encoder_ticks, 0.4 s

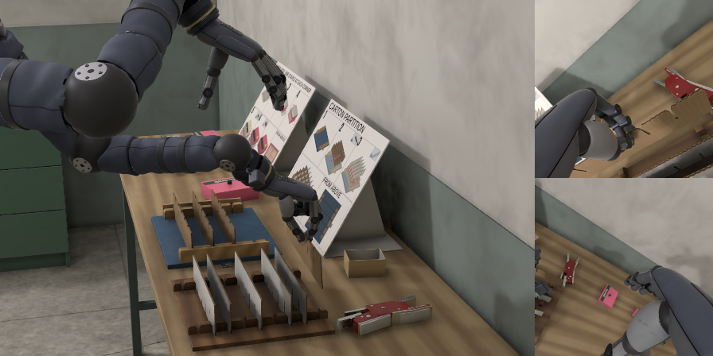R joints 87 27 -66 104 -123 101 -114, 558 -70 463, 0 0 -100, 100 0 0, 96, tips 15 -12 123, 21 106 124, 4 106 125, -13 107 122, -28 104 102. L joints 35 13 -33 74 -2 -61 42, 686 165 137, 17 3 -99, -97 -16 -17, 0, tips 15 -41 124, 23 -53 125, 6 -54 125, -10 -40 62, -21 -39 56. Torso joints 853. Base. Camera 509 -1454 789, 6 95 -31, 100 -7 -1
3041,2355,1298,3236,645,3196,757,96,15,-12,123,21,106,124,4,106,125,-13,107,122,-28,104,102,2442,2194,1676,2885,2026,1357,2527,0,15,-41,124,23,-53,125,6,-54,125,-10,-40,62,-21,-39,56,853,0,0,2048

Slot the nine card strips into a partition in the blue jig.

3040,2356,1298,3237,645,3196,757,96,15,-12,123,21,106,124,4,106,125,-13,107,122,-28,104,102,2386,2320,1728,2985,2124,1362,2465,0,17,-58,118,22,-44,122,6,-46,121,-10,-41,57,-21,-41,52,854,0,0,2048
